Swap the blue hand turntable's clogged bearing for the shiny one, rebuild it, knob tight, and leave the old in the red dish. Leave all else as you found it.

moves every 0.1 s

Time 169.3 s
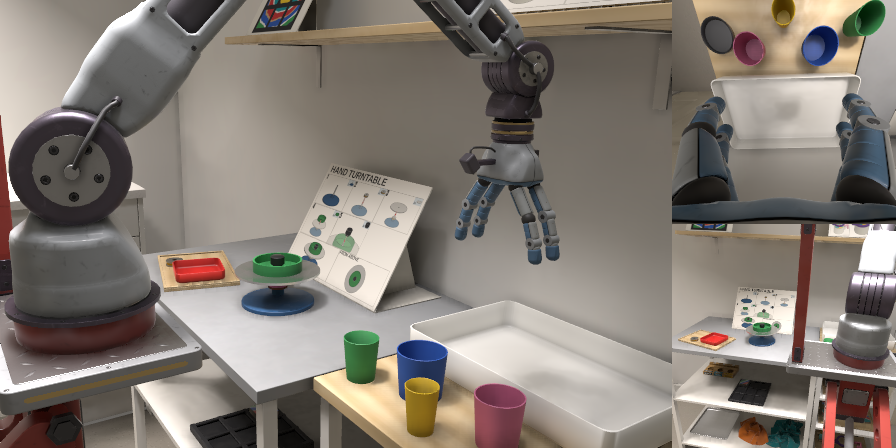C514 R563566485500600500446500584126t518426647i518574647m482574647r482426647e490450457

hold
B500502499
B500506497
B500513495
B500519492
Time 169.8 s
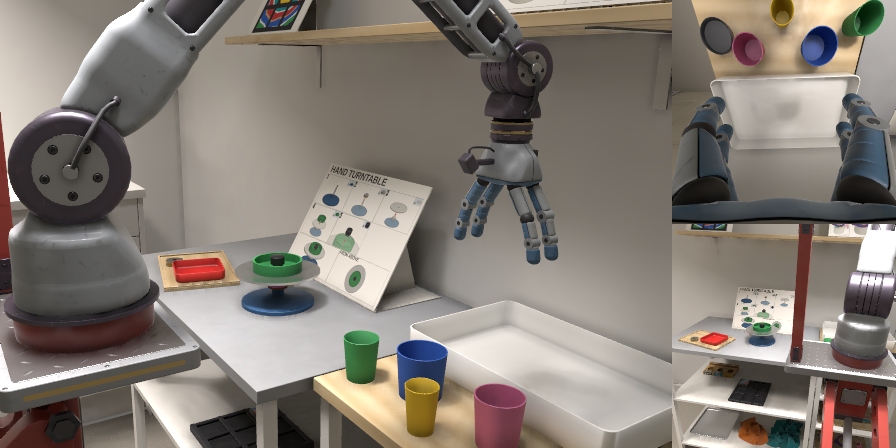C514 R563566485500600500446500584126t518426647i518574647m482574647r482426647e489450458

B500526489
B499533486
B499539484
B499545482
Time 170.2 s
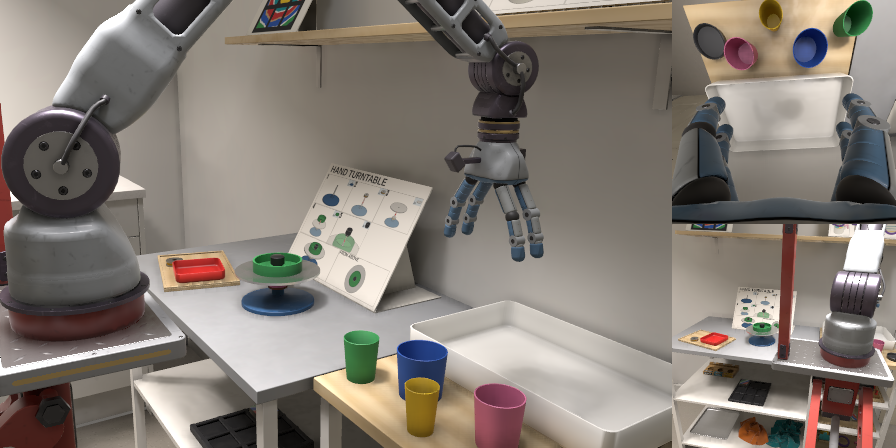C514 R558565489500600500449500586126t518426647i518574647m482574647r482426647e484450465

B498550479
B496556477
B495560475
B494564473
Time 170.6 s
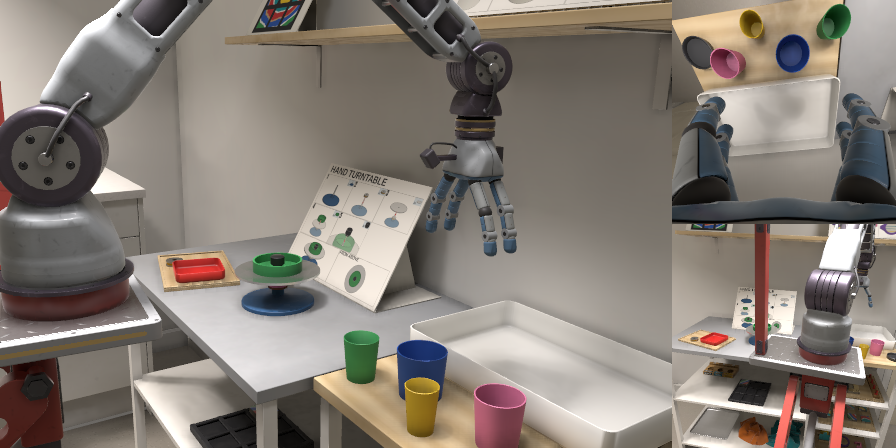C514 R550566496500600500455500589126t518426647i518574647m482574647r482426647e475450476

B493568472
B491572470
B489574470
B487576468
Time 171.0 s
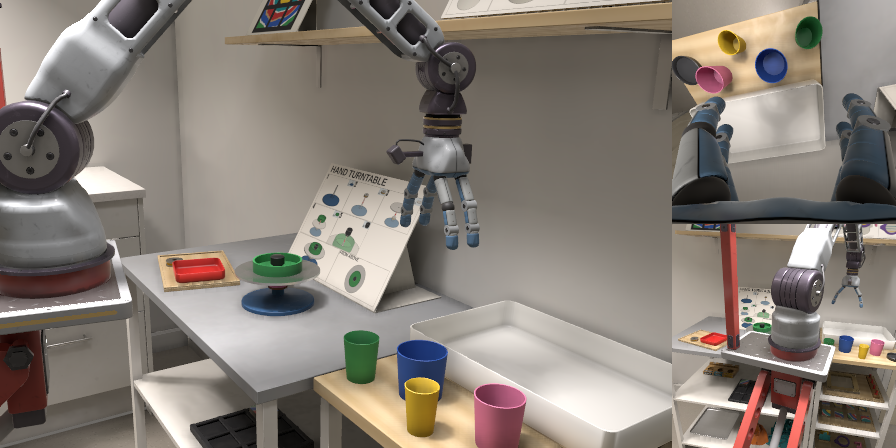C514 R539566504500600500462500593126t518426647i518574647m482574647r482426647e462450491

B485577468
B483577468
B482577468
B480576468
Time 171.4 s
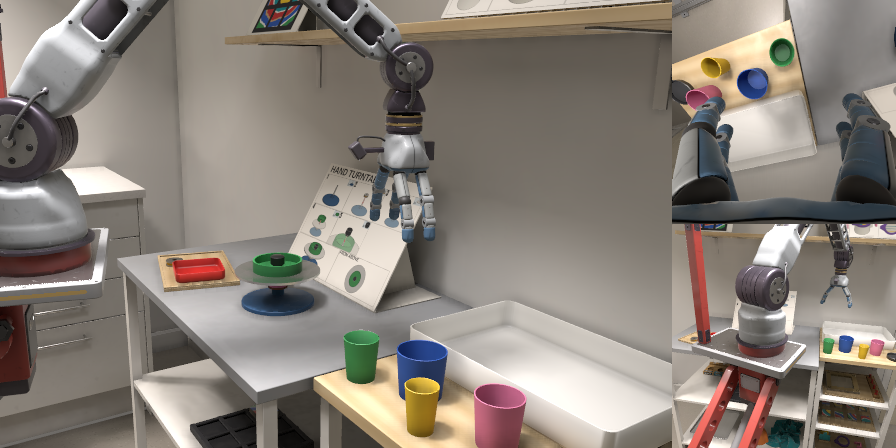C514 R525566514500600500471500596126t518426647i518574647m482574647r482426647e447450508

B478575468
B477573469
B477570470
B476566471
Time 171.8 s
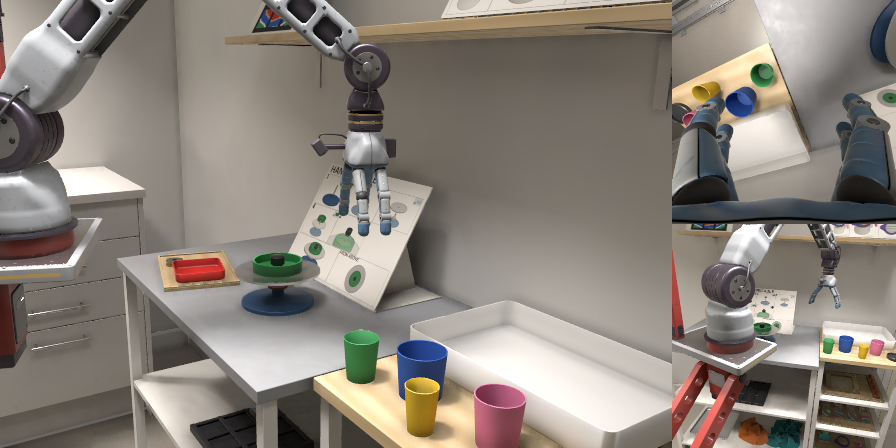C514 R510566523500600500479500598126t518426647i518574647m482574647r482426647e432450523

B476562472
B476558474
B477554476
B478549478
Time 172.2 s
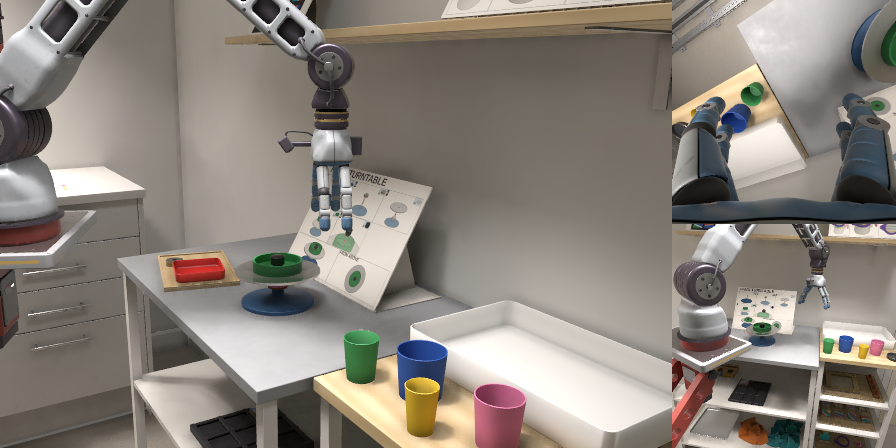C514 R496565530500600500487500599126t518426647i518574647m482574647r482426647e418450536

B480543480
B481537483
B484532485
B486527488
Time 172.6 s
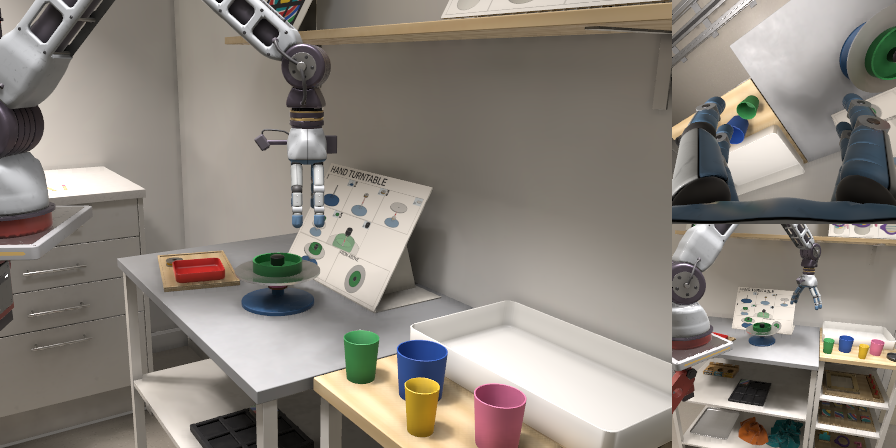C514 R486565535500600500492500600126t518426647i518574647m482574647r482426647e409450545

B489521490
B492514493
B496508496
hold
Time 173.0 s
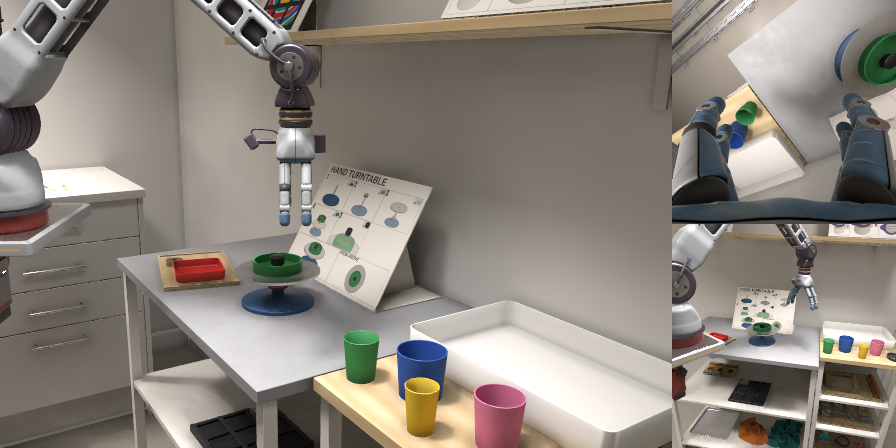C514 R482566537500600500494500600126t518426647i518574647m482574647r482426647e405450549

hold
hold
hold
R499502504500516500500t500501500i500499500m500499500r500501500
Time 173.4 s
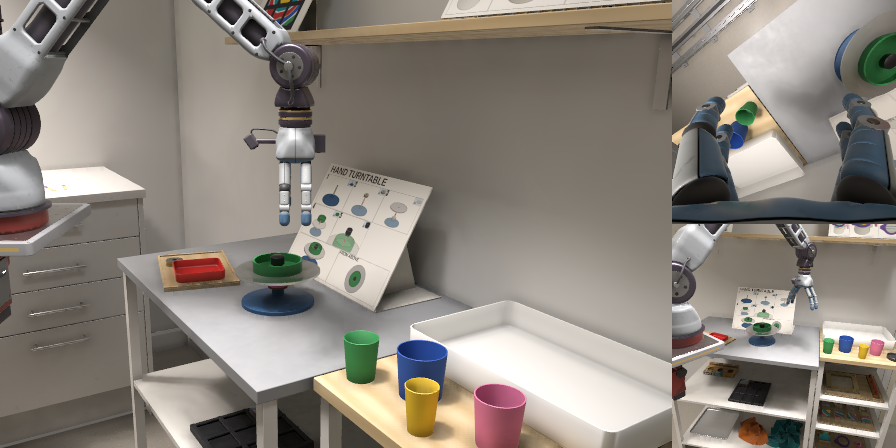C514 R482566537500600500494500600126t518426647i518574647m482574647r482426647e405450549

R498505508500533500500t500504500i500496500m500496500r500504500
R497507513500544500500t500508500i500493500m500493500r500507500
R496509517500546500500t500510500i500491500m500491500r500509500
R495512522500549500500t500510500i500490500m500490500r500510500
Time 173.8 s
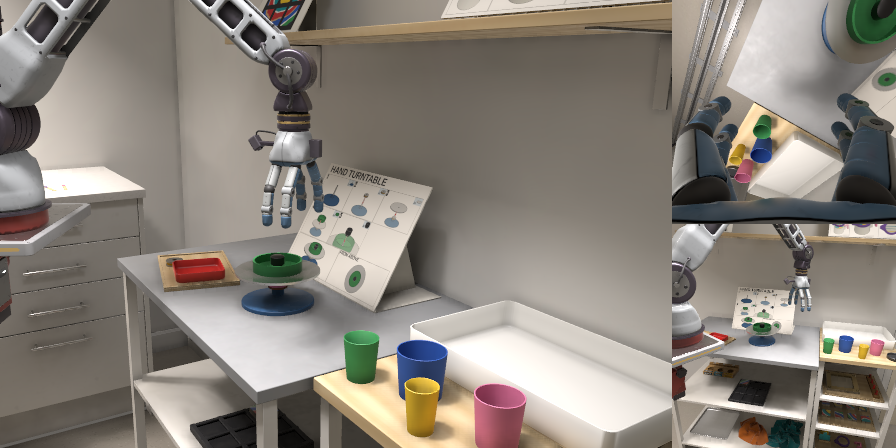C514 R480568541500600500545500589115t518435647i518566647m482566647r482434647e405450551

R494515526500551500500t500508500i500490500m500490500r500510500
R493516528500553500500t500506500i500489500m500489500r500511500
R492517531500554500500t500505500i500489500m500489500r500511500
R492518532500556500500t500505500i500489500m500489500r500511500
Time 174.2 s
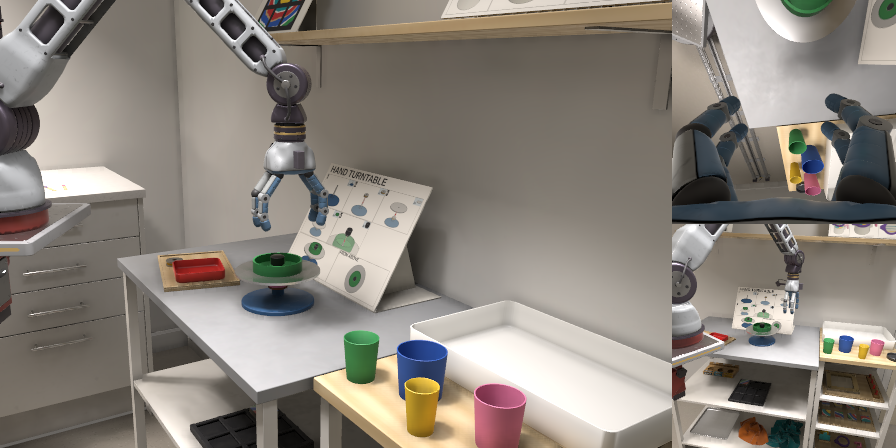C514 R478574553500600500593500537092t518444647i518552647m482552647r482448647e406450556

R492518532500557500500t500507500i500490500m500490500r500511500
R493517532500558499500t500508500i500489500m500489500r500511500
R492518532500558500500t500508500i500489500m500489500r500511500
R492518532500558500500t500508500i500489500m500489500r500511500
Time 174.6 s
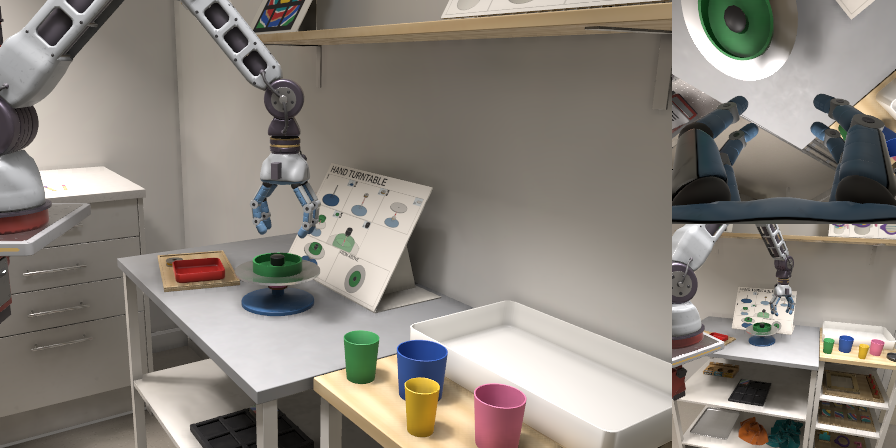C514 R474582565500600500591500460070t518454647i518539647m482539647r482461647e408452563

R492518532500558500500t500508500i500489500m500489500r500511500
R492518533500558499500t500508500i500489500m500489500r500511500
R493518532500558499500t500509500i500494500m500494500r500506500
R492518531500557500500t500510499i500495499m500496499r500504499
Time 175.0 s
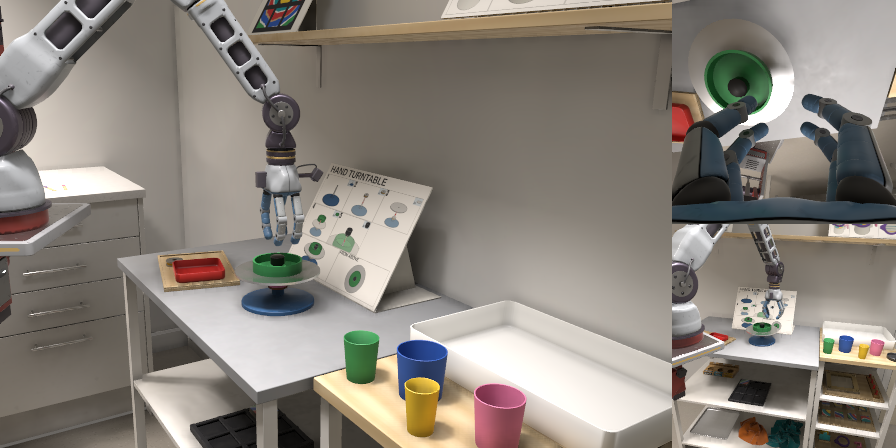C514 R471589578500600500535500406047t518464647i518527647m482527647r482473647e410455570

R492517530500556500500t500511500
R493515528500554500500t500506498i500488497m500488497r500512497
R494513524500553499500t500501500i500499500m500499500r500501500
R496511520500551499500t500501500i500502501r500498501
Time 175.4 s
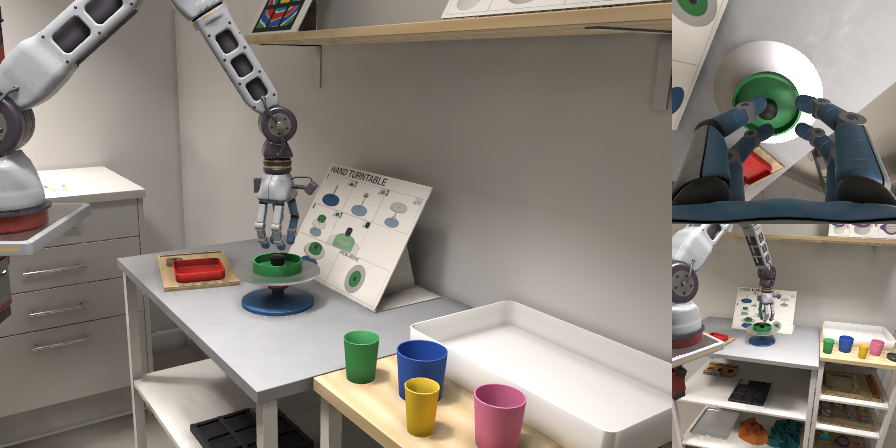C514 R468595589500600500461499408031t518473646i518520645m482520645r482480645e412458577

R496509517500548499500
R497508513500545500500
R497506510500541500500t500501500
R499503505500527500500
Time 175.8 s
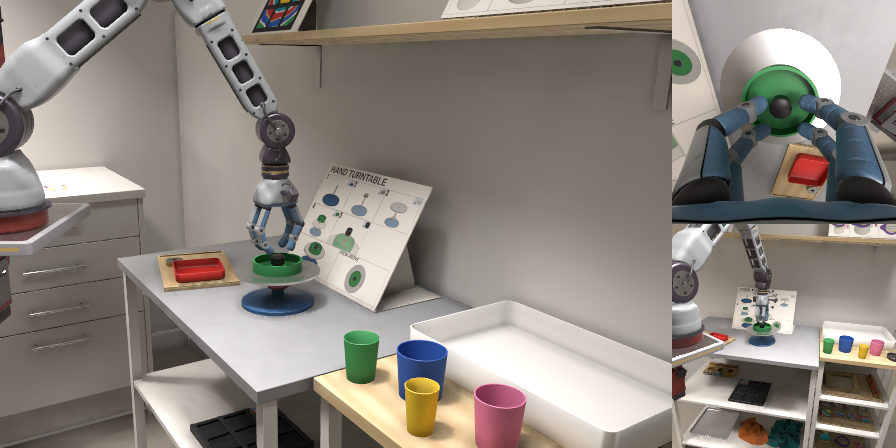C514 R466599595500600500414500449034t518475646i518524647m482524646r482475647e413460581

hold
hold
hold
R502508500
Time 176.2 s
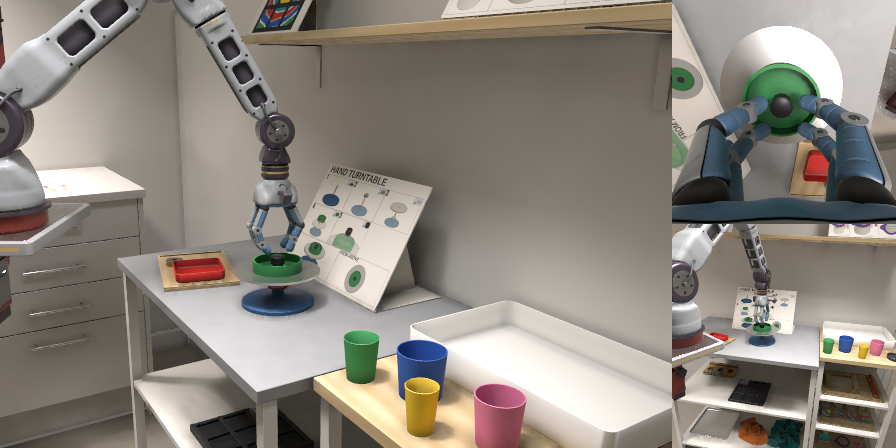C514 R466599596500600500409500457034t518475646i518524647m482525646r482475647e413460581

R503516501501500500500
R503520501
R501516500
R500510500
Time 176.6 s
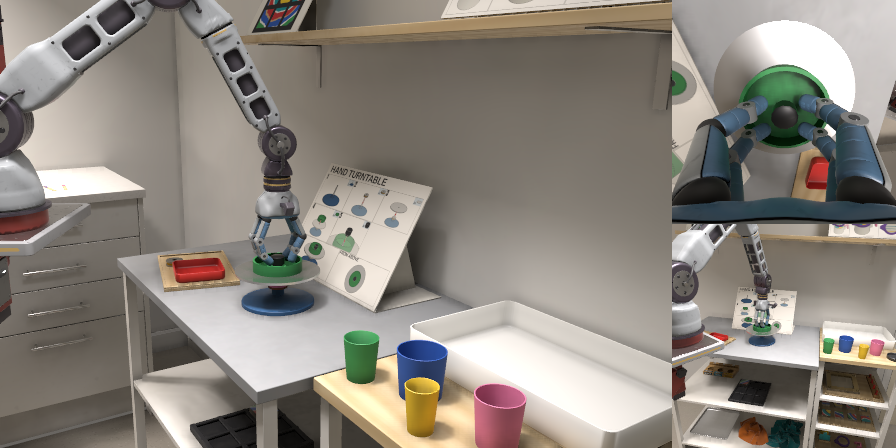C514 R467606596500600500409500458034t518475646i518524647m482525646r482475647e417464582

hold
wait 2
Rt500503500i500496500m500497500r500504500
Rt500506500i500493500m500494500r500507500
Rt500509500i500490500m500491500r500510500
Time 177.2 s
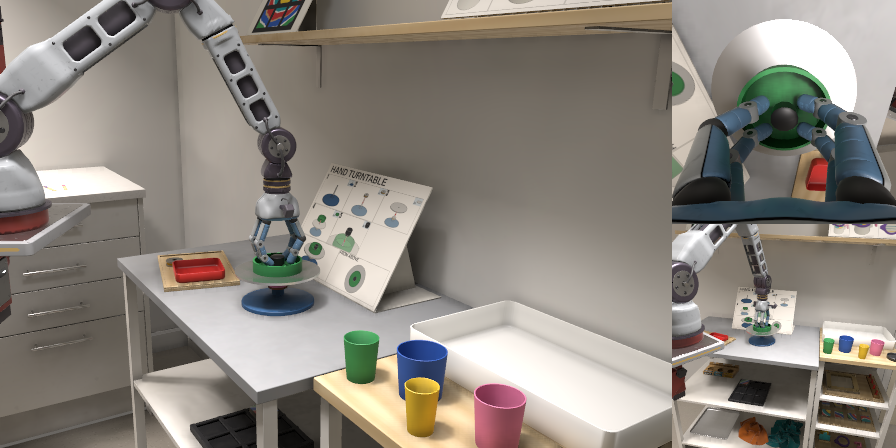C514 R467606596500600500409500458027t518478646i518521647m482522646r482478647e417465582

Rt500510500i500495500m500489500r500505500
Rt500504500i500494500m500495500r500506500
Rt500504500i500495500m500495500r500505500
Rt500506498i500489496m500491497r500511496
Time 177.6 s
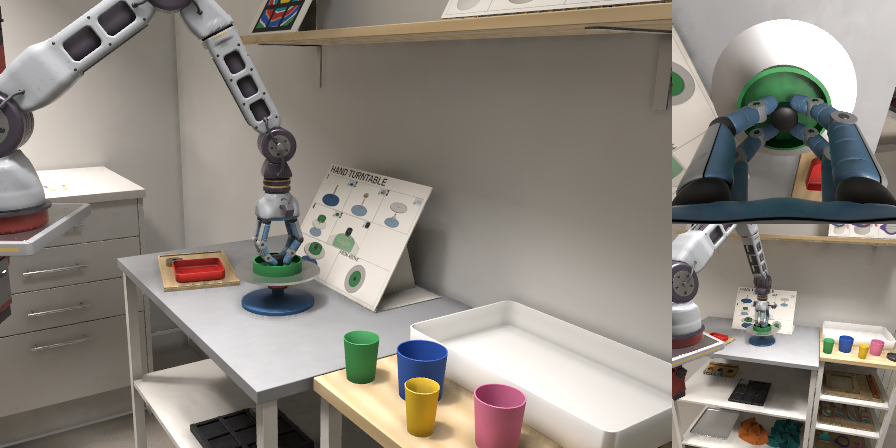C514 R467606596500600500409500458012t518486646i518514647m482513646r482486647e417465582

Rt500515493i500477488m500478489r500522489
Rt500516493i500477488m500478489r500521489
Rt500512494i500481491m500484492r500516492
R500499500500496500500t500511495i500483492m500486493r500513493
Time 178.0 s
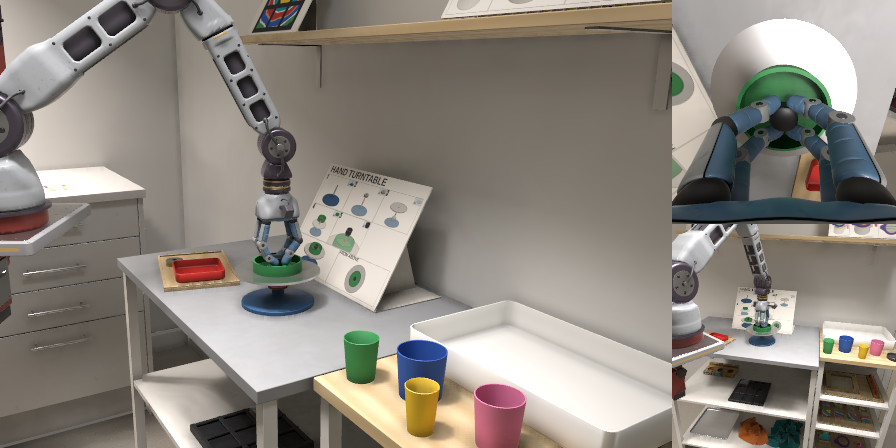C514 R467606596500600500409500458006t519489645i518511645m482509645r482492645e417465582

R500499500500488500500t499510495i500484492m500488494r500512494
R501499500500478500500t499509496i500484493r500512495
R501499499500469499500i500484493m500490495r500511495
R501498500500458499500t499510495i500481491m500489494r500511495
